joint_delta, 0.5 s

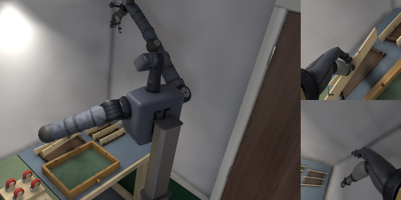R joints 134 -7 -95 9 -83 96 -164, 629 -85 815, 0 0 -100, 100 0 0, 96, tips 15 -12 123, 21 106 124, 4 106 125, -13 107 122, -28 104 102. L joints 42 60 -81 101 6 -38 78, 529 290 122, 17 -1 -99, -98 7 -17, 1, tips 18 -42 123, 21 -62 127, 5 -54 124, -9 -33 67, -20 -33 62. Torso joints 925. Base. Camera -925 786 1301, 68 -55 -49, -56 -82 12

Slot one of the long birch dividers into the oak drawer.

R500492497484502501492500t500500500 L421600510694408416577499t493488495i500506498m500507496r500500500l501500500 B500500500
